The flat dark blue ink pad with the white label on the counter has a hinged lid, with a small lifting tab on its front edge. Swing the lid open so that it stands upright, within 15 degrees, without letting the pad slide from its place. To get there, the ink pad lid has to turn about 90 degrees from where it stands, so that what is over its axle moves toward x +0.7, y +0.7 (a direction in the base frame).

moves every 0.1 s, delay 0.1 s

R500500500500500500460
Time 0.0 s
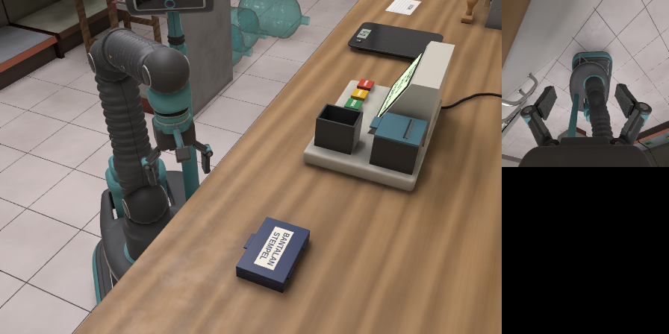C538 R463653439500600500406500467096e416627517

R497496502500501499460
R491491504500502497460
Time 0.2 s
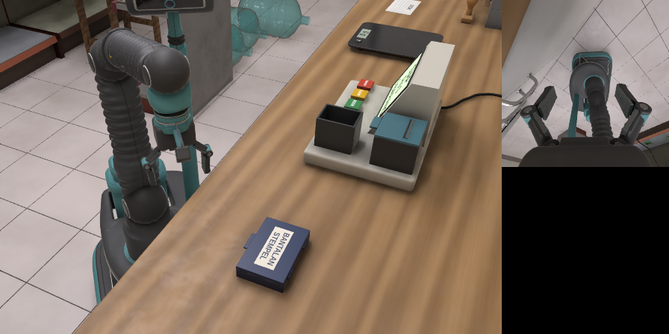C538 R463652439500600500406500467096e416627518

R486482506500504494500
R483474506499506492460
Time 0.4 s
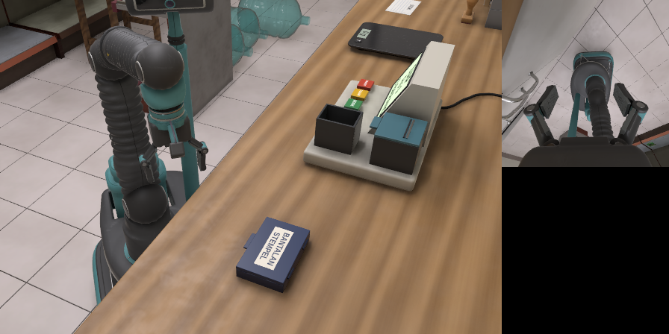C538 R461650440503600500405503468085e416627519

R484466503499508489460
R488460498500509487462
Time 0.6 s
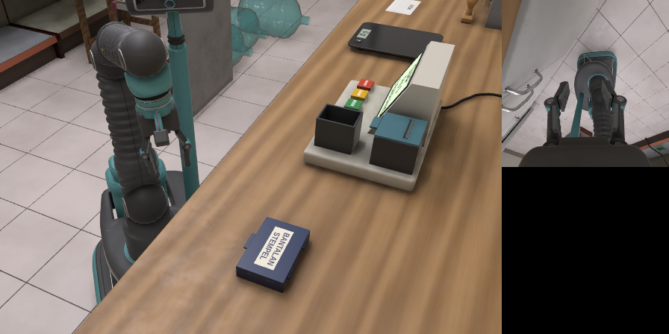C538 R457644441510600499404509473045e416627521

R496458491500510486500
R504460484499510486500
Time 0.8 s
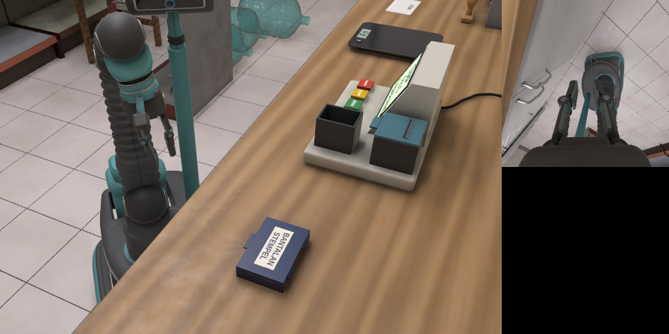C538 R455635441520598498404519480019e418627522

R512464477499511485500
R518467470500511485500
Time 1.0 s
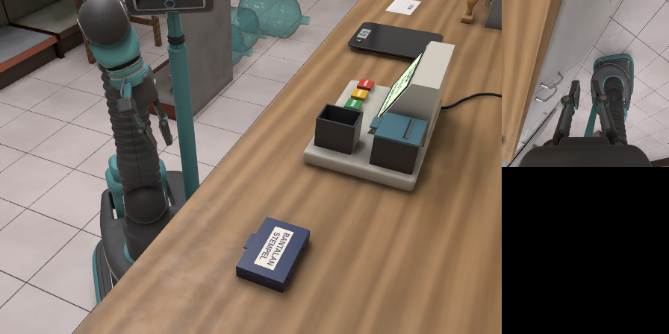C538 R456627437529596495405528487018e420626518

R524472465500510485500
R528478461499510486500
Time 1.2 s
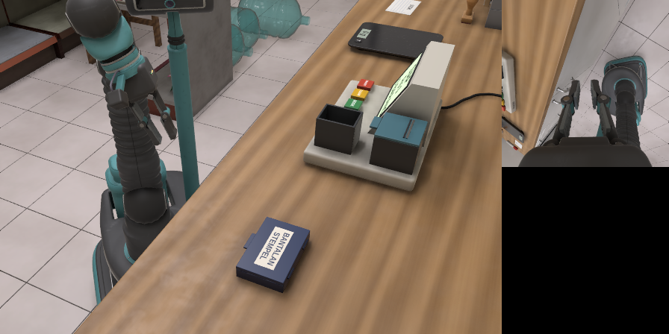C538 R460620431539592493408538494018e422626512

R530484459499510486500
R531489457499510486500
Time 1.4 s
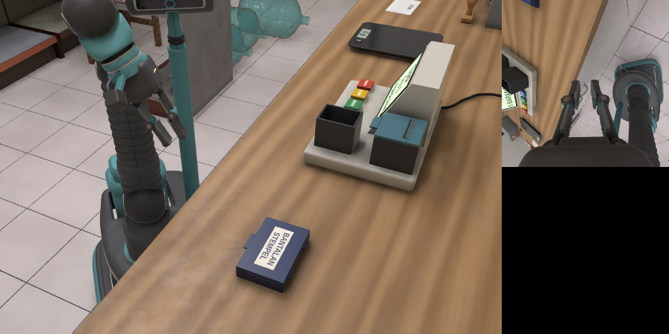C538 R466616423547588489412547500018e424626504

R531494456499510485500
R531497456499510485500
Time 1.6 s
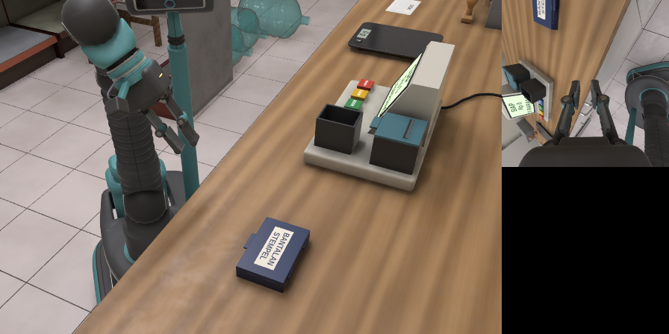C538 R473614414554583486417555506018e425626497

R530500455499510486500
R530503455499510486500
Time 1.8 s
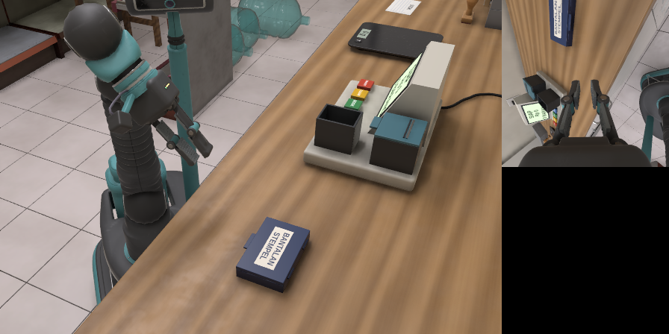C538 R479613405561577481424563511018e426626492

R527505459499509486500
R522505465499509487500
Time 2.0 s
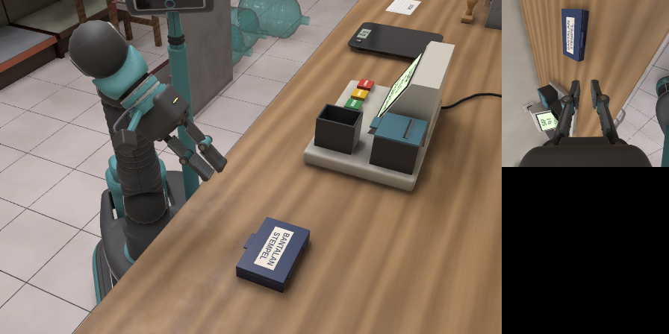C538 R486614394568569476433572517018e428627486

R516504473499508489500
R512503480499506491500
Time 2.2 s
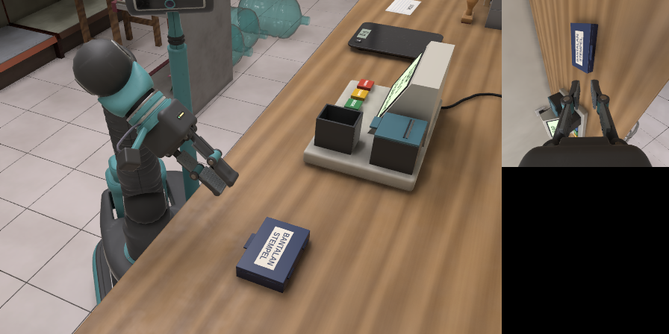C538 R489615389571565472438576520018e428628486

R509502486499504493500
R506501490500503495500
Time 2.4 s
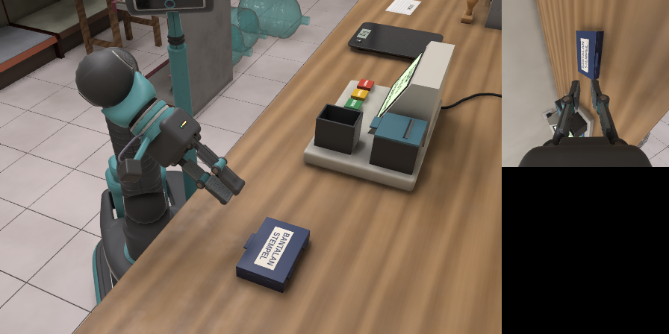C538 R491615386574561470443580522018e428628485

R503500494500502497500
R502500497500502498500
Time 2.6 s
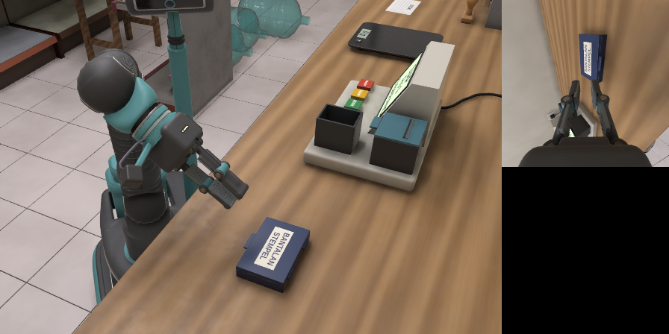C538 R492615384575558468446581523018e429628485

R501501499
hold
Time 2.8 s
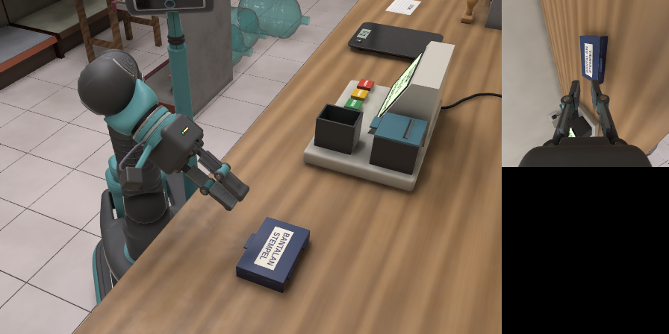C538 R492615384575557467448582523018e429628485

hold
R500499500
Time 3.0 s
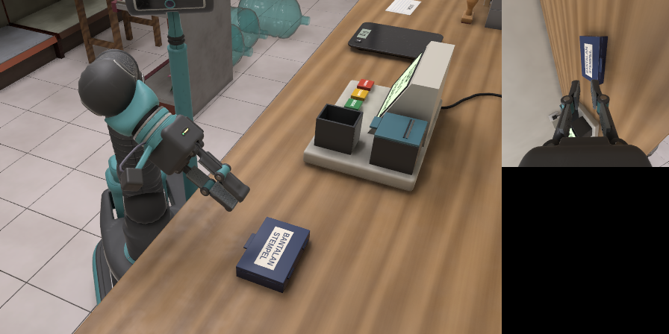C538 R492615383575557467448582524018e429628485

hold
R500500499
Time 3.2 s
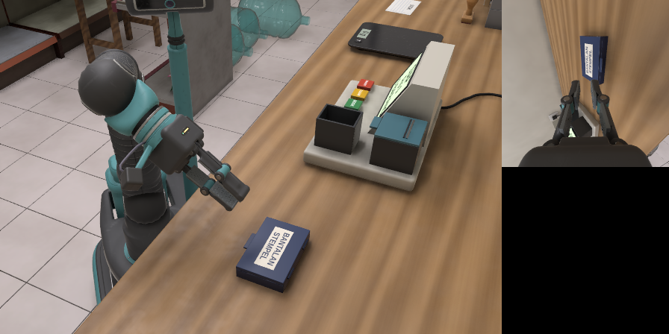C538 R492615383575557467448582523018e429628485

R501503496
R503506492
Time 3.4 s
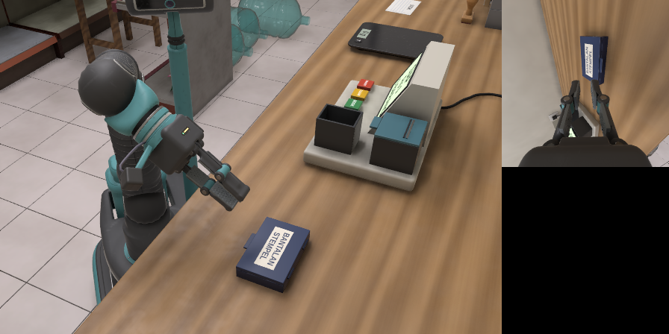C538 R492616383575557467448582523018e429628485

R503511489499500500500
R503515489
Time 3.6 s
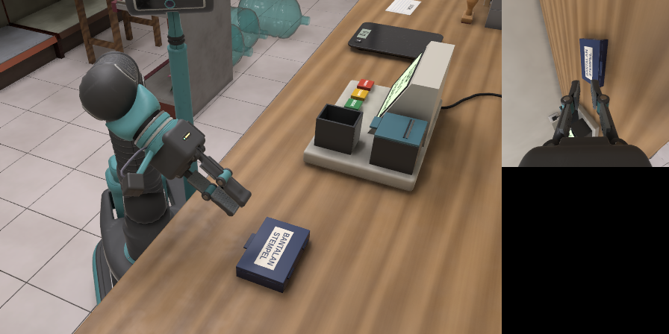C538 R493617381575557467448582523018e429628484

R502518492
R502519494500501500500
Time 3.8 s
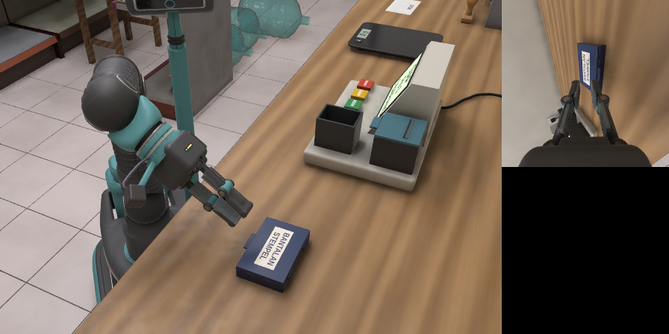C538 R494620379575557467448582523018e429628483

R502516497
R502513498
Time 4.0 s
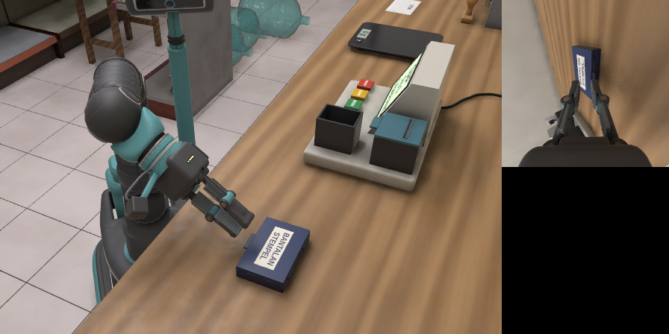C538 R494625378575557466448582523018e429628484

R503511498
R504509498
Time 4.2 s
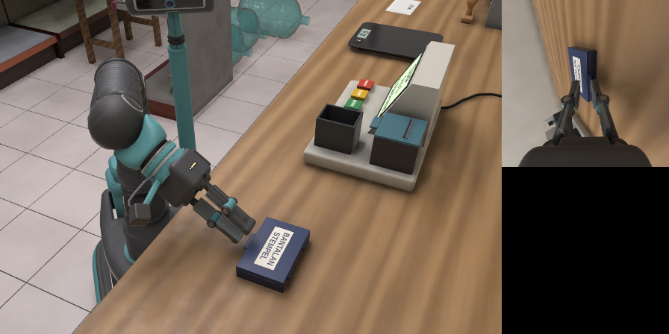C538 R495627378575557466448582523018e429628485

R505506498
R505505498
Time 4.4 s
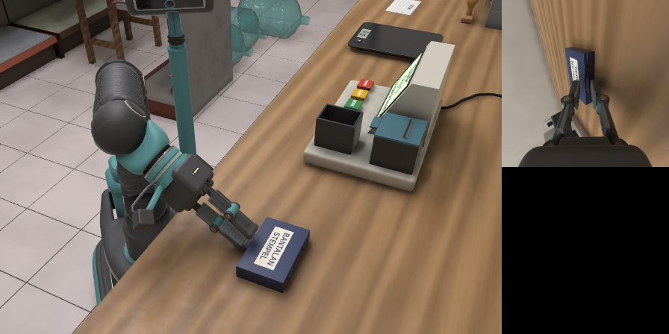C538 R496629377575557466448582523018e429628485

R504504498
R502502499
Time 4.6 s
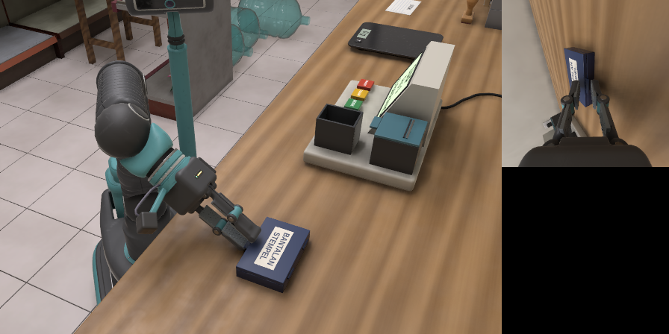C538 R497630377575557466448582523018e429628485

R501501499
R501500500500500500488
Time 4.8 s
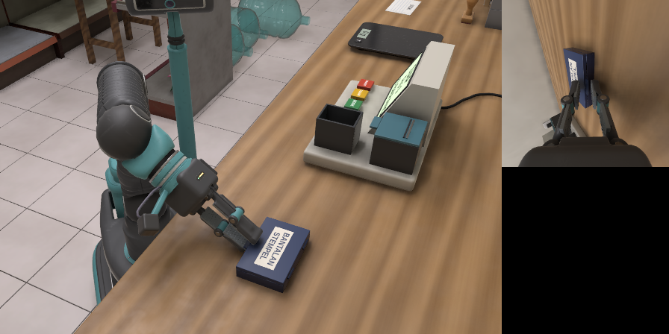C538 R497630377575557466448582523018e429628484

R500500500
hold
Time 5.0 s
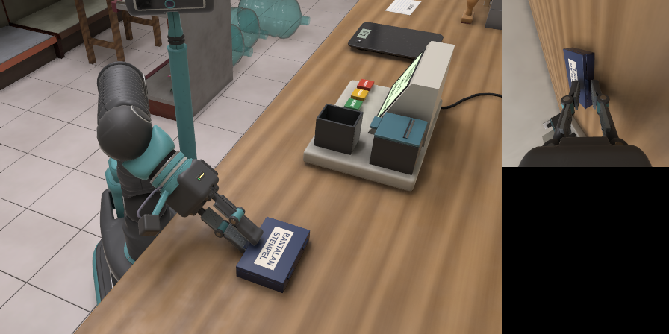C538 R497630376575557466448582523018e429628484

hold
hold
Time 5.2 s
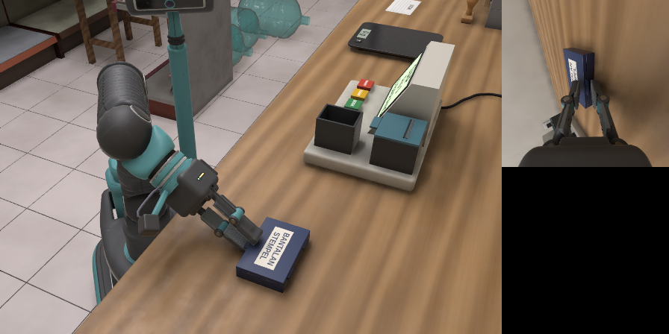C538 R497630376575557466448582523017e429628484

hold
hold
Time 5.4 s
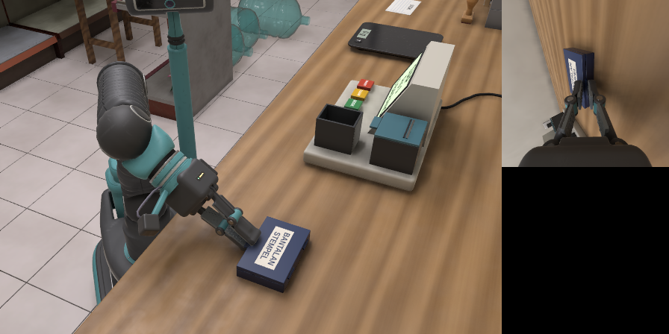C538 R497630377575557466448582523009e429628484

hold
R500501500500500501497
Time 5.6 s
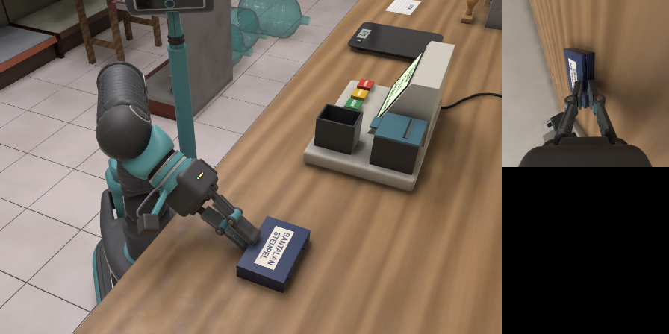C538 R497630377575557466448582523009e429628485

hold
hold
R500500499501500502500
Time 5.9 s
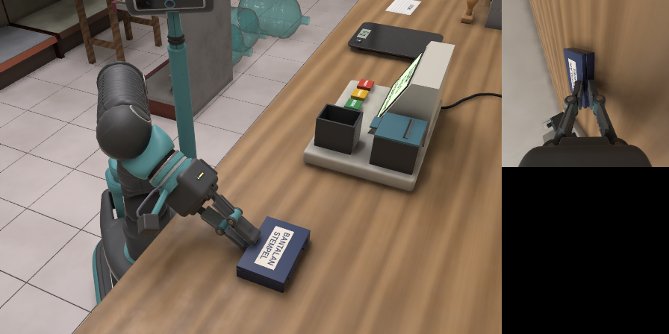C538 R497630377575557466448582523009e429628485

R501499499502500503500
R501498499502500504500
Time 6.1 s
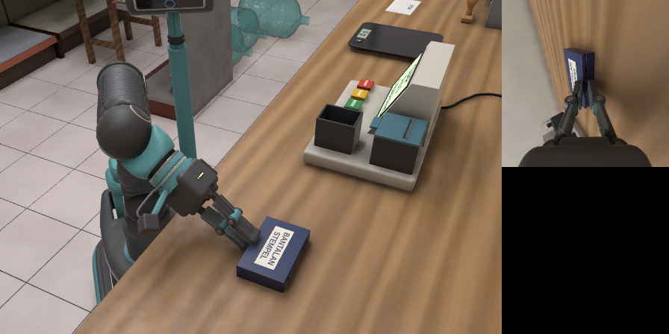C538 R497629376574558466447582524008e430628483

R501498499502500505500
R501496500502500504500
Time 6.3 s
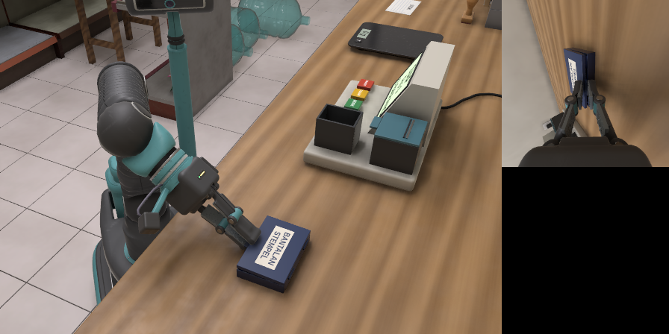C538 R497629376573560467446580525008e430628483

R501496500501500503500
R501497500
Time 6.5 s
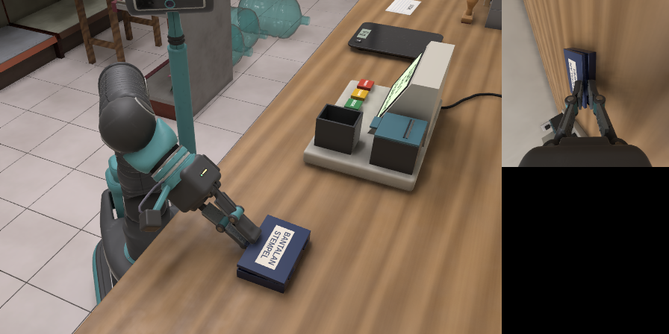C538 R497628376572562468444578526008e431629481

hold
hold
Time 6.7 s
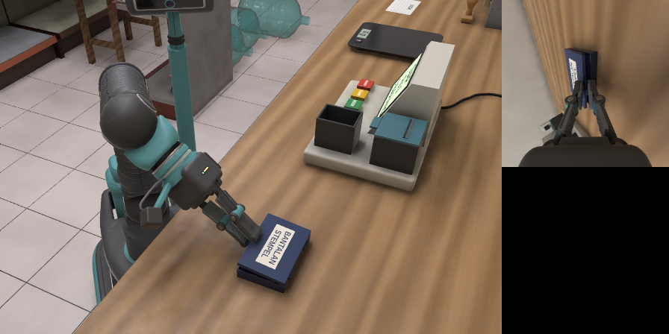C538 R497628376571563468443578526008e431629480

R500500500
hold
R500498500501500501510
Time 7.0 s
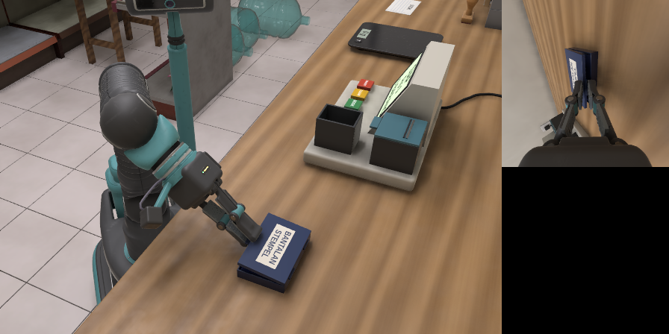C538 R497628376571563468443578526008e431629480

R501496500
R502493499
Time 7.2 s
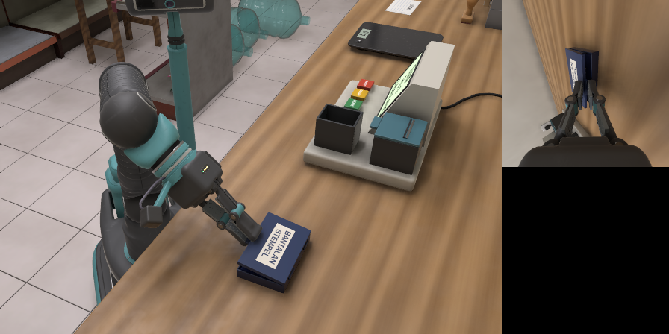C538 R498627376571563468442577526008e431629480

R502490499
R503487498
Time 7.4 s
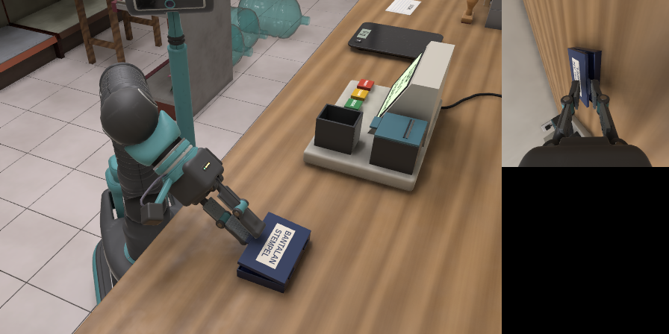C538 R498625376570564468442577526018e432630478

R505485497499499499500
R507483497
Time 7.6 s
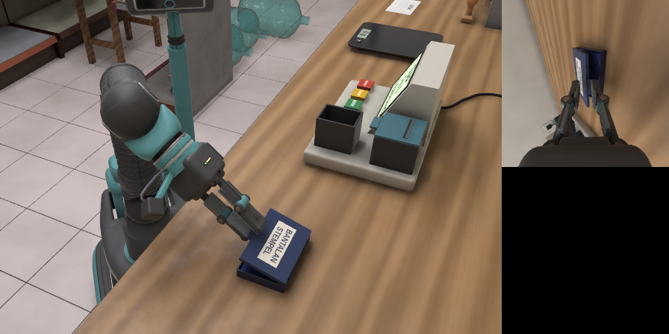C538 R499622376570564468442577526018e432630477

R509482496499500498500
R511482495
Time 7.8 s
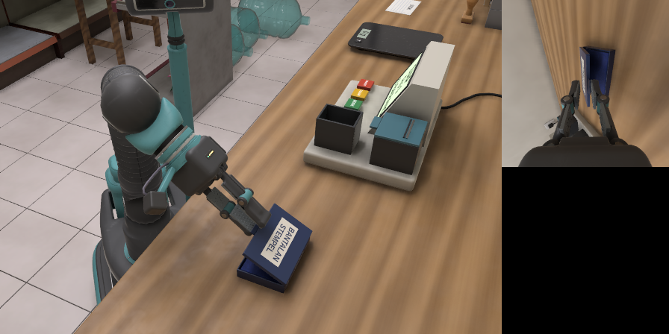C538 R500619375571563468442578525018e433631474

R513484494499500498500
R515486493499500498500
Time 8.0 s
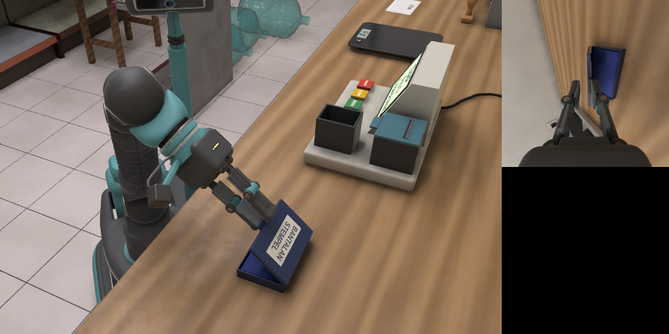C538 R503615374572562468443578525018e435632470

R516488493499500497500
R516491492
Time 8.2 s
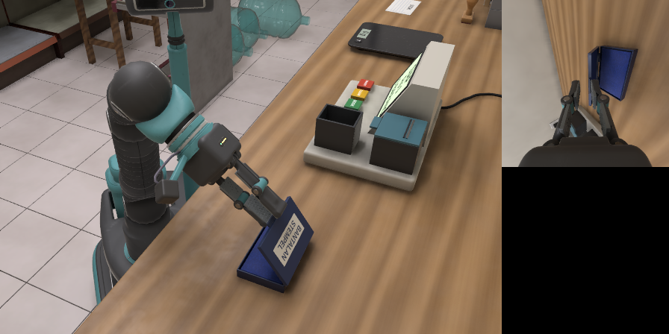C538 R506612372572561467445580525018e437634466

R515493493499500498500
R513496493499500498500
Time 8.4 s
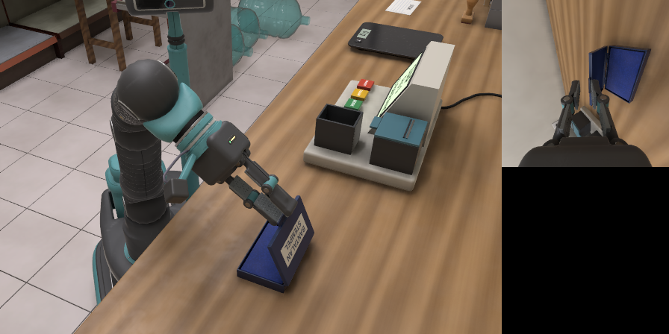C538 R509611371573560467446580524018e440637461

R511497495
R509499496
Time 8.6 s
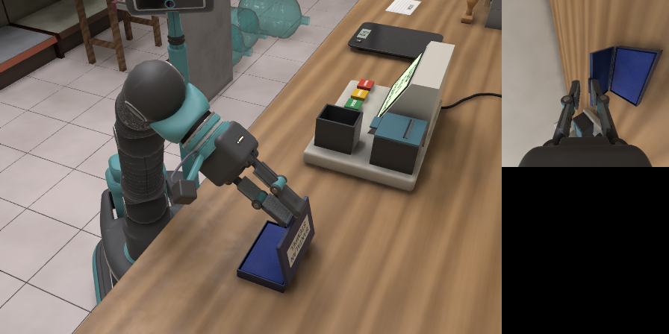C538 R512610370574558467447581524018e442639458

R507500497
hold
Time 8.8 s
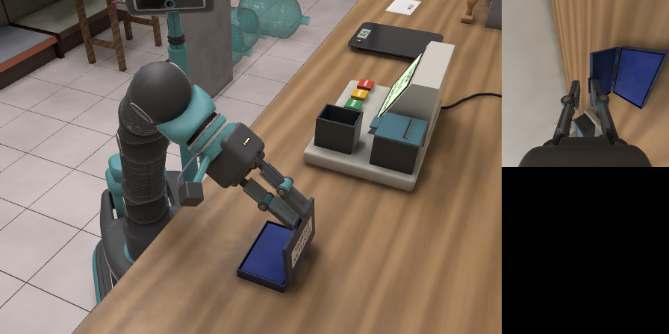C538 R514610369574558467447581524018e444641455

R501500499
hold
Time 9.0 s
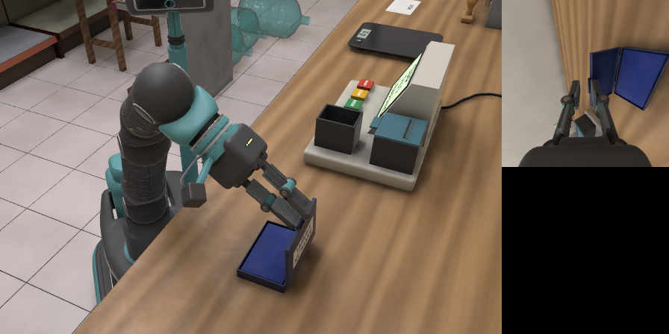C538 R514610369574558467447581524018e444641454

hold
R495497502500500499540
R489494505499500499540
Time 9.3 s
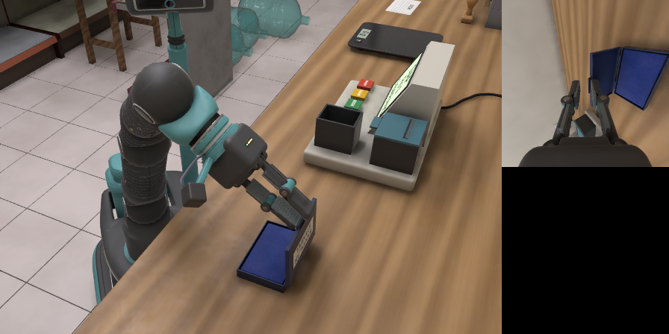C538 R514610369574558467447581524018e444641454

R482490508499500499540
R479487510500500500540
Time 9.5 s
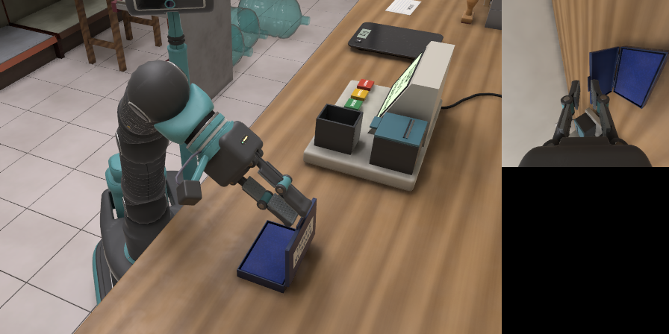C538 R512609370575557467448582523021e443640456

R477484511500500500540
R477483511500500500540
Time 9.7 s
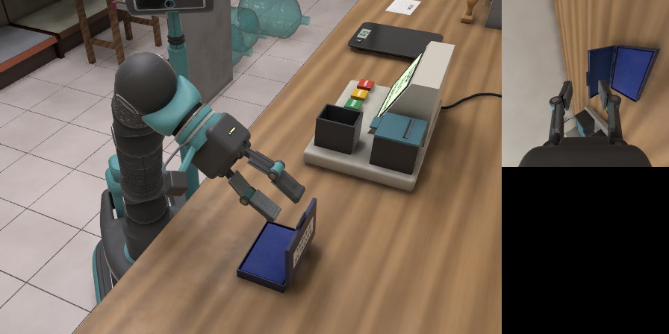C538 R508606371575557467448582523055e440638458

R482486509500500500521
R488490505
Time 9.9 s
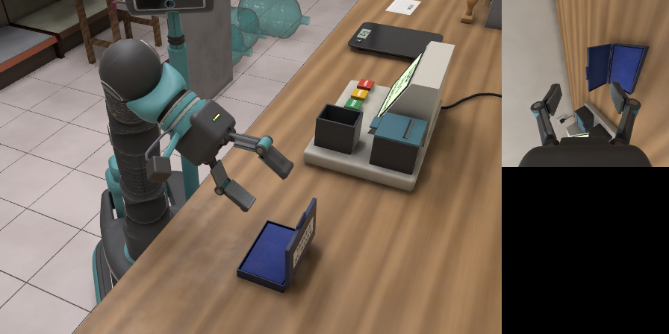C538 R503602374575557466448582523089e439638458

R494495503
R497498501
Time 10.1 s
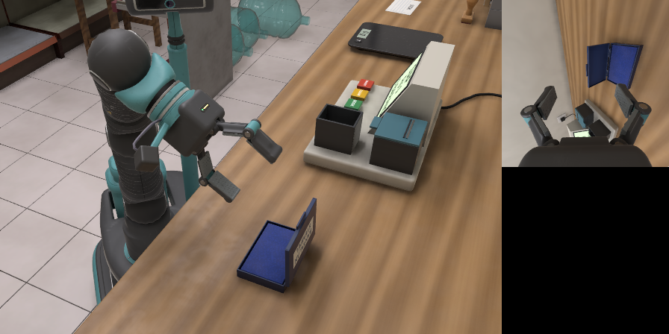C538 R500600375575557466448582523095e438639457

hold
hold
